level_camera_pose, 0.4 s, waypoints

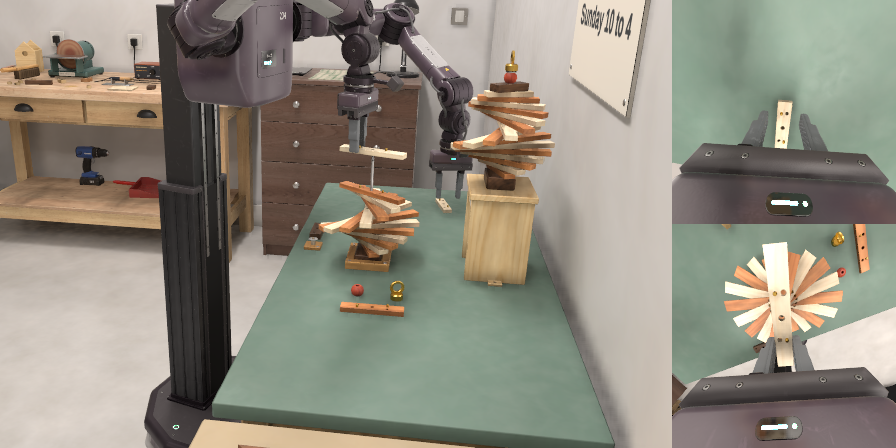R 56 360 1484, 0 100 0, -44 0 -90, 23. L 326 574 1827, 0 100 0, -100 0 -9, 44. Base. Camera 627, 1 34 94, 100 -2 0
R514590621500600500456500410023 L582644707500600500400500491044 B500500500

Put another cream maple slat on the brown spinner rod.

R514598621500600500456500410000
